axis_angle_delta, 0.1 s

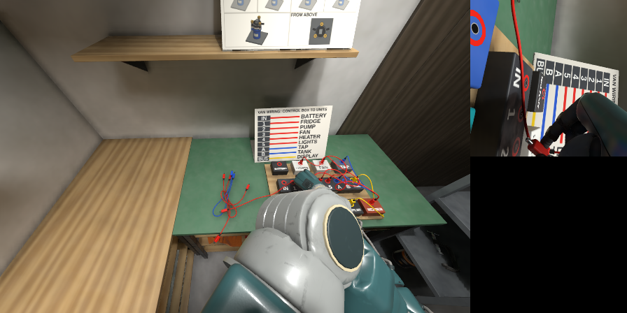R 74 -575 900, 3 -77 -63, 100 -3 9, 1, tips 15 35 124, 17 57 125, 7 45 62, -10 43 55, -22 42 51. Base. Head -54 49. Camera 94 -67 1521, 39 -53 -76, -80 -59 0

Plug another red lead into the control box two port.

position: 0.0 0.0 0.0; rotation: 0.78 -0.59 -0.23 0.1; gripper: 0.0; thumb: 0.1 1.2 -0.4; index: 0.2 -1.2 -0.4; middle: 0.0 0.0 0.0; ring: 0.0 0.0 0.0; little: 0.1 0.0 0.0
base: 0.0 0.0 0.0
